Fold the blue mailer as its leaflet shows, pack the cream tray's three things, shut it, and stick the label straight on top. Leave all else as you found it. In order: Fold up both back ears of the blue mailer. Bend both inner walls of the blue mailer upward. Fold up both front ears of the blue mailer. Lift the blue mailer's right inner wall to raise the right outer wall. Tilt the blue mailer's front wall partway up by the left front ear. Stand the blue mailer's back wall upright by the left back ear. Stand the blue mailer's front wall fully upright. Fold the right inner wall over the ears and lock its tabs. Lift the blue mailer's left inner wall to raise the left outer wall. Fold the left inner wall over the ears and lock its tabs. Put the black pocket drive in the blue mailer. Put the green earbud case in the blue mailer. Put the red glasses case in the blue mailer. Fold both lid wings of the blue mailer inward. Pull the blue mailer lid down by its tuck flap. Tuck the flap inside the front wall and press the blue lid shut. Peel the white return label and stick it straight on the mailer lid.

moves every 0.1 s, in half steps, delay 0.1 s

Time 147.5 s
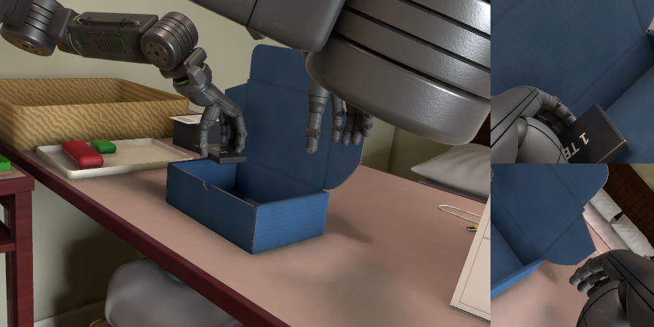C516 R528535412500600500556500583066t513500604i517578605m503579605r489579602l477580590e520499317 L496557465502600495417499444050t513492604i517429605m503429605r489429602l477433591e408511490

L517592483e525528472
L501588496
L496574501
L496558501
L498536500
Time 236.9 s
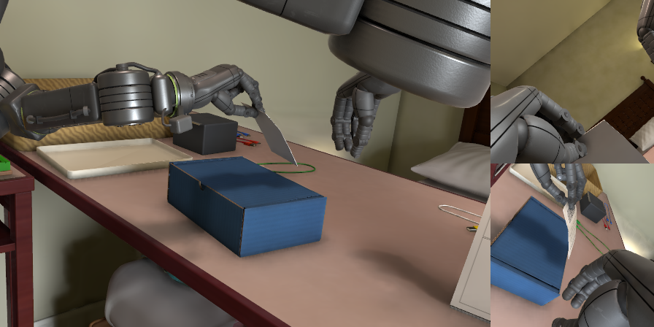C516 R537538418500600500467500595020t513523605i517556605m503556606r490556602l477558592e524496327 L505534447569555547455584469000t513464603i521458605m506456604r491464547l481465542e401544460

R496498501 L495500503
hold
hold
hold
hold
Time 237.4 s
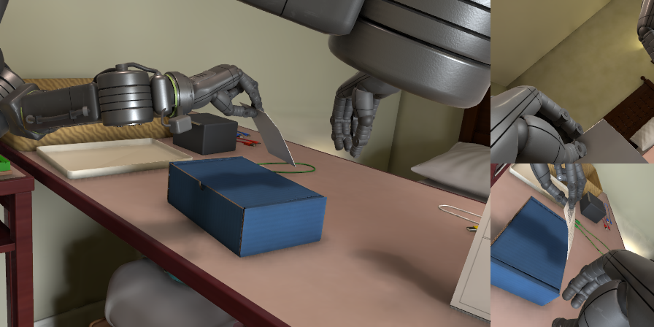C516 R537538418500600500467500595020t513523605i517556605m503556606r490556602l477558592e524496327 L505534448569555547455584469000t513464603i520458605m506457604r491464547l481465542e400543460

L492514497e489510484
L489530492500500502500e477518469
L484544489
L480550488497500504500
L482548489497500506500
L483540491495500507500
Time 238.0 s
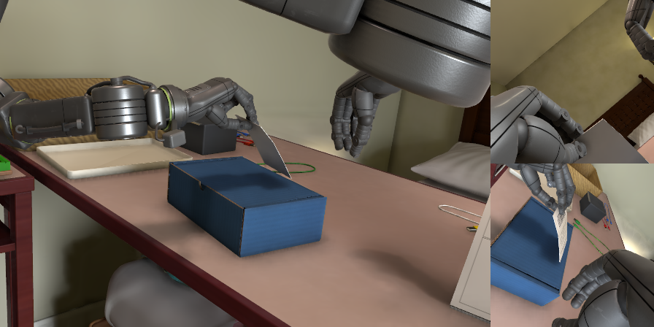C516 R537538418500600500467500595020t513523605i517556605m503556606r490556602l477558592e524496327 L503541446569556546454583469000t513464603i520458605m506457604r491464547l481465542e395546455

L489526494
L492514497t505477488
hold
hold
hold
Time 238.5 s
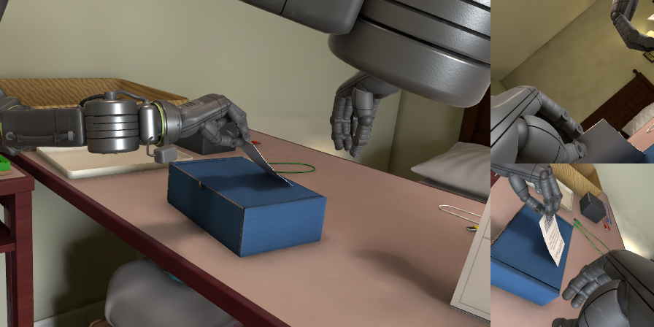C516 R537538418499600500467500595020t513523605i517556605m503556606r490556602l477558592e524496327 L501545445567559545451581467000t513464603i520458605m506457604r491464547l481465542e394547455

R484504520 L493510495497498504500
R472512540 L490524488495496507500
R453524571 L486538485492496513500
R441532591 L484544485489498516500
R432536608 L486542489489498516500
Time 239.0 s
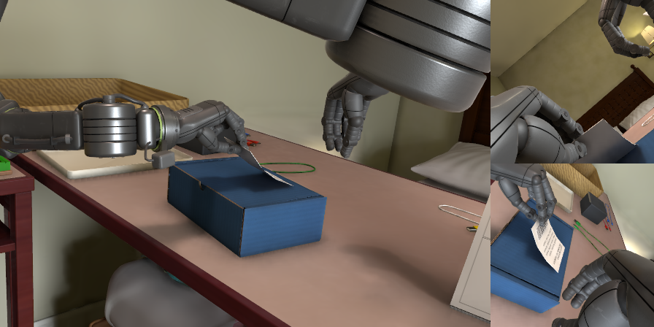C516 R532540425499600500467500594020t513523605i517556605m503556606r490556602l477558592e524499334 L500550443563563545448578464000t513464603i520458605m506457604r491464547l481465542e393548452

R429538611e494524599 L487538492489500514500
R427540609 L491524496492500511500
R433544602
R442552585
R454558565
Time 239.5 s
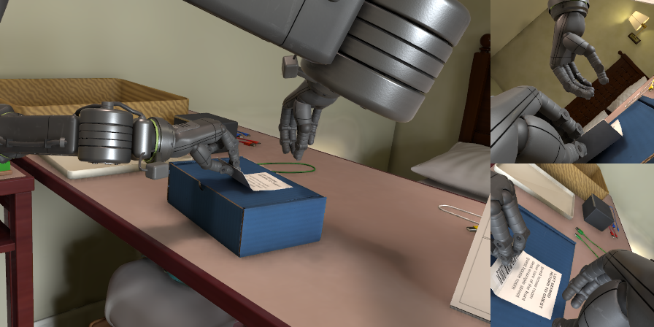C516 R520548445499600499467500594020t513523605i517556605m503556606r490556602l477558592e523503350 L498556442558571541442571459000t513464603i520458605m506457604r491464547l481465542e392549451

R468556541
R482550523
R490540510
R495532503
R496522501
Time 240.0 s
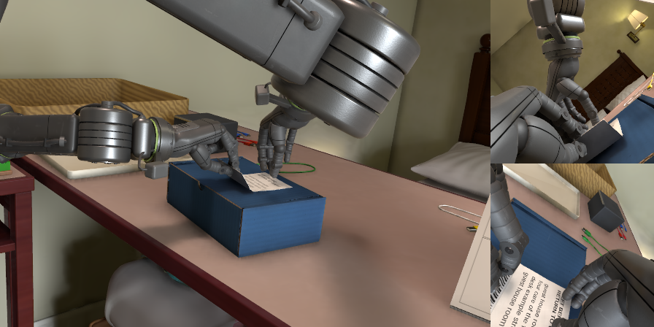C516 R514559454499600500467500595020t513523605i517556605m503556606r490556602l477558592e519508359 L498556442558571541442570459000t513464603i520458605m506457604r491464547l481465542e392549451

hold
Rm500501500
hold
Rt500501500m500502500
Ri501501500
Lt502488495i498509496m499506496
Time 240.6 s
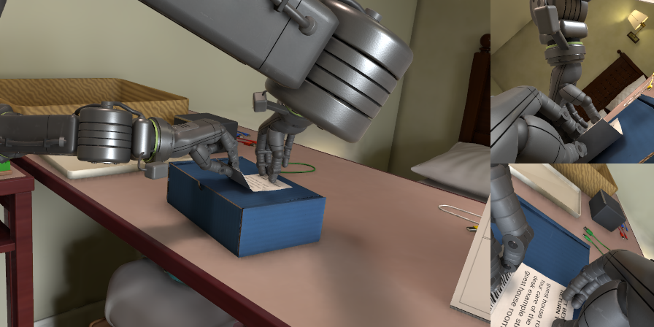C516 R514560455500600500467500595020t513522604i518555605m503556605r490556602l477558592e518509360 L498556442558571541442571459000t513464603i520458605m506457604r491464547l481465542e392549451

Rm500501501 Lt501500500i500501500m500501500
Lt500501500i500499500m500499500
Lt500501500i500498500m500498500
Rt500502500 Lt500502500i500497500m500498500
Lt500502500i499497500m500497500
Lt500507500i499493500m500494500r500500501l500501503
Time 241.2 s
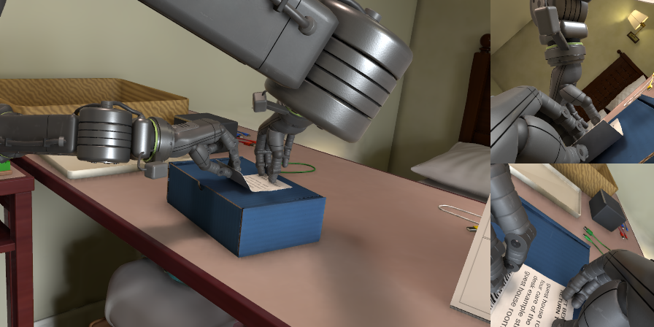C516 R514560455500600500467500595021t513522604i518556605m503555605r490556602l477558592e518509360 L498556442558571541442571459000t513467603i520455605m506454605r491464547l481465542e392549451

Ri499500500 Lt500508501r501503503
Lt500508501i500495500m500496501r500502505l501502505
L500500500t500506501r500501503l500501502
Rt500503500m500502501 Lt500505501r500500502l501502503
Lr500500502l501501502
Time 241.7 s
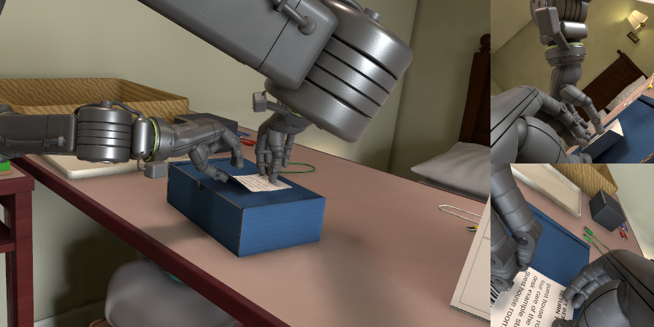C516 R514560454500600500467500595021t513522605i517556605m503556605r490556602l477558592e518509360 L498556442558571541442570459017t512477604i520448605m506448605r491466552l482467547e392549451

Lt500501500l501501502
Lr500500502
L492500497t500498500r500500502l500500501
L482498489
Rt499503499 L469498480t500497500e473510479
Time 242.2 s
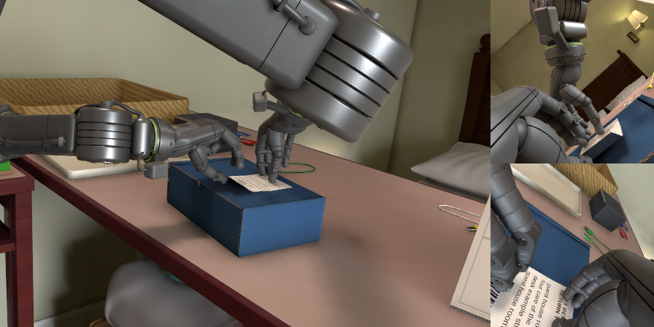C516 R514560454500600500467500595020t513523605i517556605m503556605r490556602l477558592e518509360 L498556442558571541442570459017t512478605i520448605m506448605r492466555l482468549e392549451

L462494475e465512471
L464492475
R501508496t497501500 L475492481t500499500
Rt497500500 Lt500498500
Ri501501501
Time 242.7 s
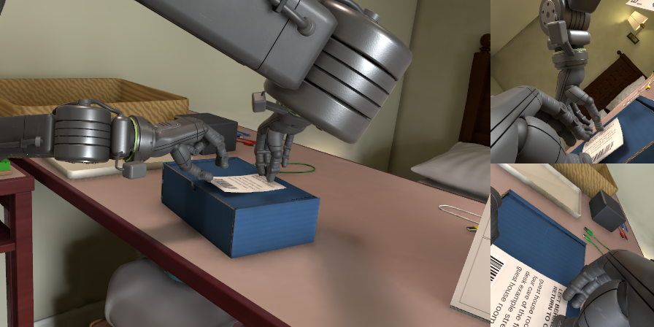C516 R514560454500600500467500595017t514526604i517555605m503556605r490556602l477558592e518510360 L492555438558571541442571459014t513475605i520448605m506448605r492466555l482468550e387550447

Rt497498501
Rm500501502
Rt497497500
Rm500501501
Rt498496500
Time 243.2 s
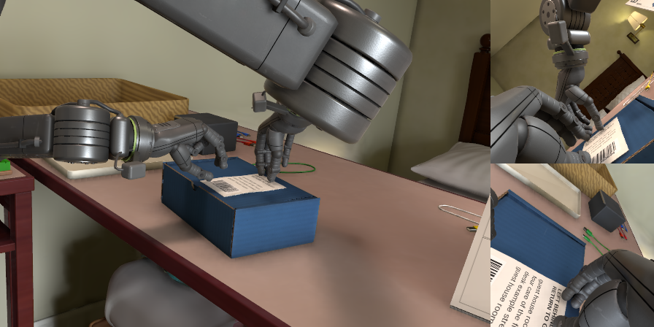C516 R514560455500600501467499595017t512525604i518555605m503556606r490556602l477558592e518509360 L492555438558571541442571459013t513473605i520448605m506448605r492466555l482468550e386550446

Ri500502500 L500502498
hold
Rt500497501
L500500500
Rt501497501
hold
R501506496t501496501 L498498502
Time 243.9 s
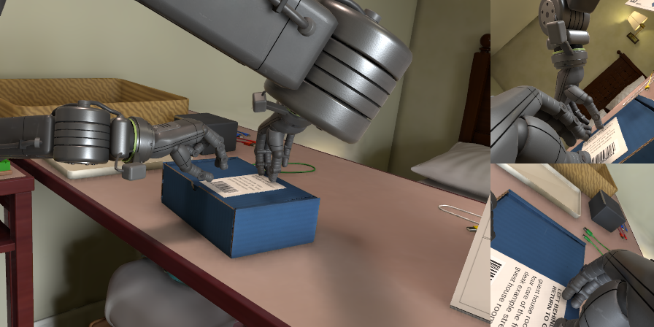C516 R514560455500600500467499594019t511524604i518556605m503556605r490556602l477558592e518509360 L492556438558571541442571459013t513473605i520448605m506448605r492466555l482468550e387550446

R500492498498502500500 L482488511500504502500
R493478495t502496501 L461478523500510502500
R464474475e513486474 L439464544497516504500
R433478457500502500500t501501500i500499500m500500499 L426456562497518506500
R425496452m500499499 L425450586497516506500e420436607
